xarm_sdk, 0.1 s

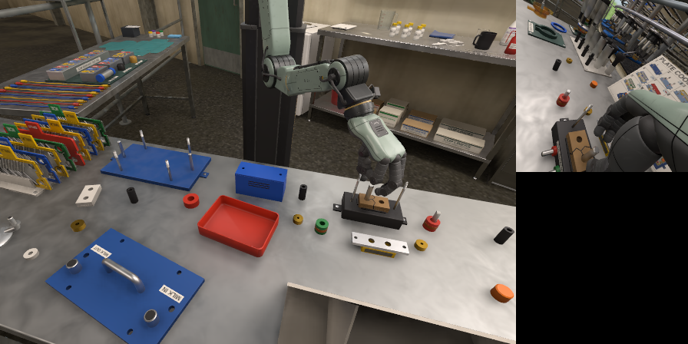R 539 371 112, 4 4 -100, 74 67 6, 36, tips 20 28 149, 31 83 150, 9 84 150, -13 49 79. Camera 1079 192 518, -77 -16 -62, -21 98 2
arm.set_servo_cartesian([539.4, 370.6, 112.0, 176.7, -0.3, 132.5])
arm.set_gripper_position(267)
arm.move_thumb(19.6, 28.2, 148.8)
arm.move_index(30.7, 83.0, 150.3)
arm.move_middle(8.6, 84.0, 149.8)
arm.move_ring(-13.3, 48.7, 79.2)

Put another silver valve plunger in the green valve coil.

arm.set_servo_cartesian([539.5, 370.7, 96.9, 176.6, -0.2, 132.5])
arm.set_gripper_position(204)
arm.move_thumb(19.6, 33.2, 148.8)
arm.move_index(30.7, 76.9, 150.3)
arm.move_middle(8.6, 79.0, 149.8)
arm.move_ring(-13.3, 48.6, 79.0)
